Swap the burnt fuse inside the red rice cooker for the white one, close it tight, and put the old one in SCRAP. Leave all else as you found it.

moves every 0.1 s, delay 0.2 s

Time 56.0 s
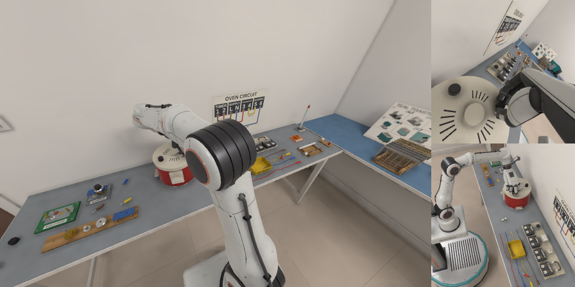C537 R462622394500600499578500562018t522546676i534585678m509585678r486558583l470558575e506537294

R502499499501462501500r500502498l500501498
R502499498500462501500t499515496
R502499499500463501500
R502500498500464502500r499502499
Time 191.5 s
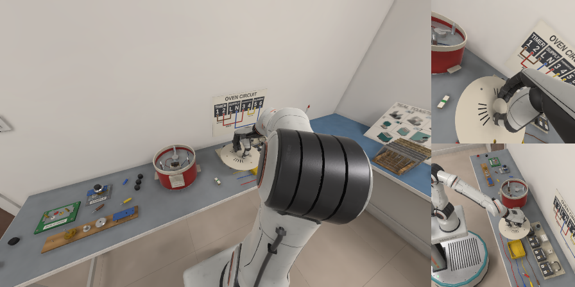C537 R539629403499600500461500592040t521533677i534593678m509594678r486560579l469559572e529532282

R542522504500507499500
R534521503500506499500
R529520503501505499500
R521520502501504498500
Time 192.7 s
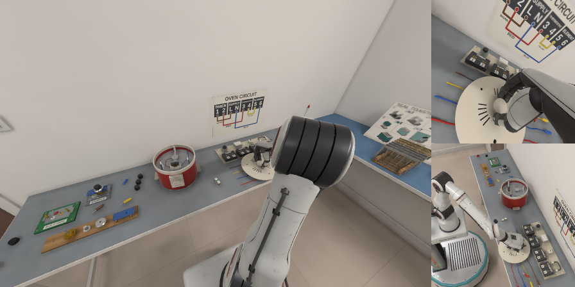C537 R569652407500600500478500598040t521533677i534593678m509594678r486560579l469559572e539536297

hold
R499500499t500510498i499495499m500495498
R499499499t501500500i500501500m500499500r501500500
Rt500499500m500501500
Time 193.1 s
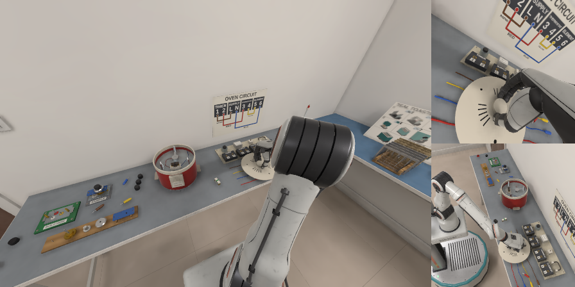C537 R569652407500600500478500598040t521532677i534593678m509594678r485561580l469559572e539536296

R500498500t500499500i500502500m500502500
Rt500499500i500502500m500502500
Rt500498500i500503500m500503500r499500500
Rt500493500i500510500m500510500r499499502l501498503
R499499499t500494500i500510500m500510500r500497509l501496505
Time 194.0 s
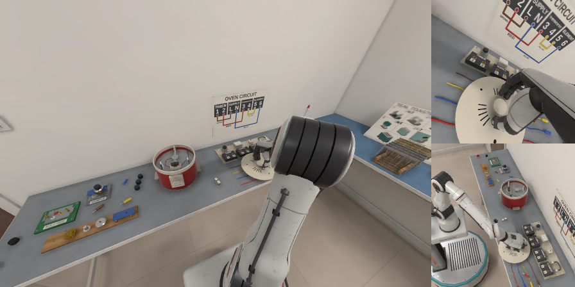C537 R569651406500600500478500598060t521525677i534606678m509606678r486558587l469556579e539536296

Rr500500503l501500502
Rr500500503l501500502
R499499499r500500503l500500503
hold
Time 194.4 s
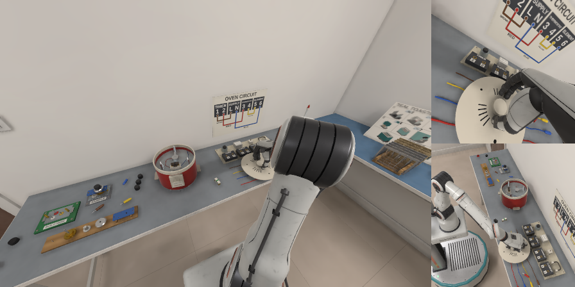C537 R569651406500600500478500598059t521526677i534606678m509606678r486558591l470556581e539536296

Rr500499502l500500502
hold
R500497500t500506500i500493500m500494500
R500492500t500512500i500488500m500488500
R499485499t500512500i500487500m500488500
R496480499t500511500i500493500m500494500
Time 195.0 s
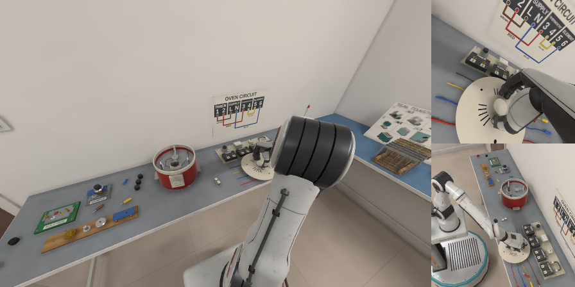C537 R569651406500600500478500598057t521527677i534605678m509605678r486557594l469555584e539536296

R489478498t500504500i500495500m500495500
R477480496500499499500t500503500
R466482493499499499500t500503499i499496499m500497499r500500499
R458482492498499500500t500502500i500499500m500499500r499500500
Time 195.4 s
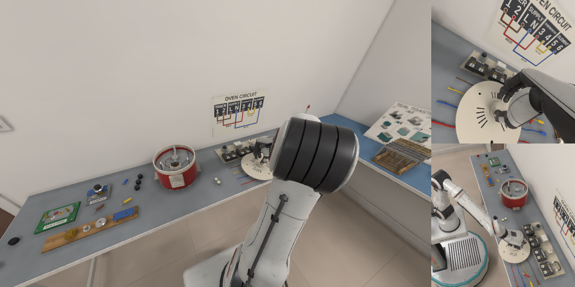C537 R567643406500600500478500598031t522541677i534592678m509593678r486557594l469555584e537534292

R452482491498499500500
R447482491498499500500i500501500
R445482490497500499500
R444483490
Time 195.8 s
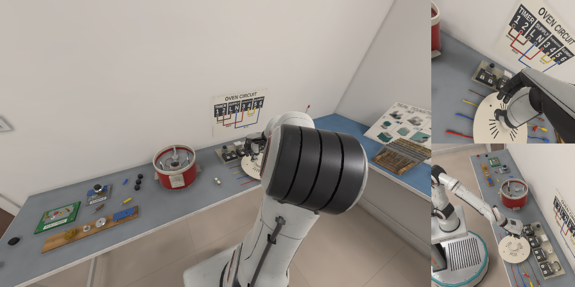C537 R549636403501600499477502597026t522543677i534590678m509591678r486557594l469555584e530532283

R443483490499501500500
R443484490499502500500
R444485489500502500500
R443486489501502500500
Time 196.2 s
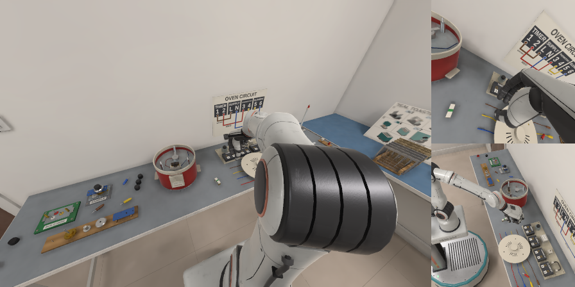C537 R522627398503600496478505598026t522543677i534590678m509591678r485557594l469555584e526531270

R444486489502501501500
R443487489503501502500
R442488489504501502500
R442490489504500503500
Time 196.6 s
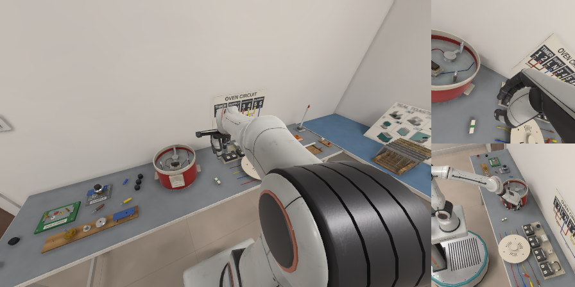C537 R501622394504600498481503598026t522543677i534590678m509591678r485557594l469555584e527531266

R442491489504499504500
R443494489504499504500
R448497489503498503500
R454501491502497503500
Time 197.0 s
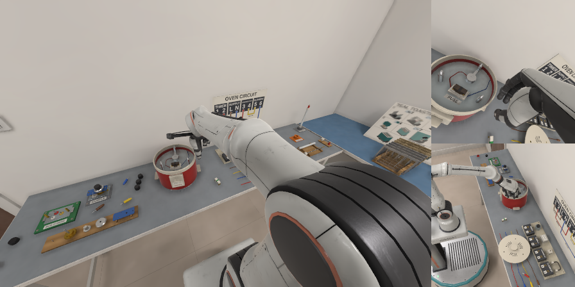C537 R475618390502600504481496598026t522543677i534590678m509591678r485557594l469555584e529531265

R464507493
R474512495499499501500
R485513497498499501500
R494510499
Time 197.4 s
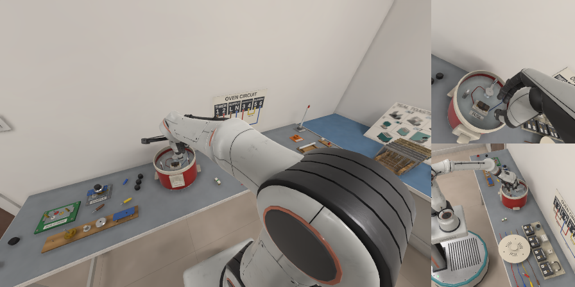C537 R454619385499600508478492597026t522543677i534590678m509591678r485557594l469555584e527531271

R500506500
hold
R502500500500500500500
hold
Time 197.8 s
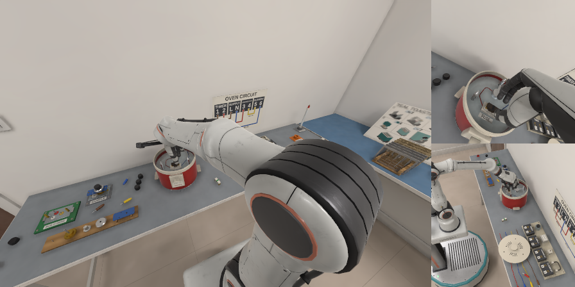C537 R451623385499600506477494597026t522543677i534590678m509591678r485557594l469555584e525531273

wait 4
R502499500
hold
hold
hold
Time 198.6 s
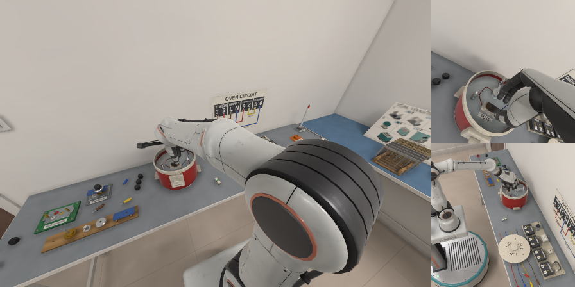C537 R451623385499600506477494597026t522543677i534590678m509591678r485557594l469555584e525531272

R498501498
R496502497
R495504496
R494505496
R495508496
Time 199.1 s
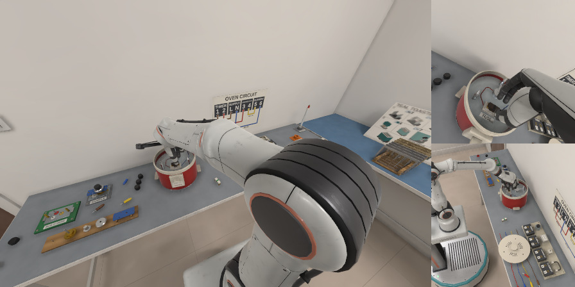C537 R450623384499600506477494597026t522543677i534590678m509591678r485557594l469555584e525531273

R498510498
R500510499
R501507499
R501504499
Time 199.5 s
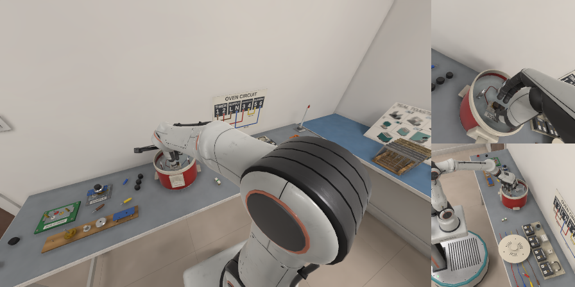C537 R448627383499600506477494597026t522543677i534590678m509591678r485557594l469555584e524531274

R501502500
hold
hold
Rt500504500i500497500m500497500
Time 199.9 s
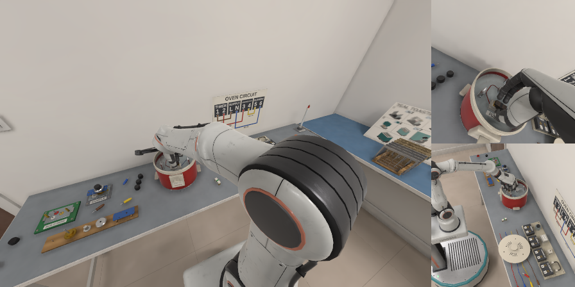C537 R448629383499600506477494597026t522543677i534590678m509591678r485557594l469555584e524531274

Rt500506500i500495500m500494500
Ri500495500
Rt500505500i500495500m500494500
Rt500500499i500495500m500494500
Ri500495500m500494500
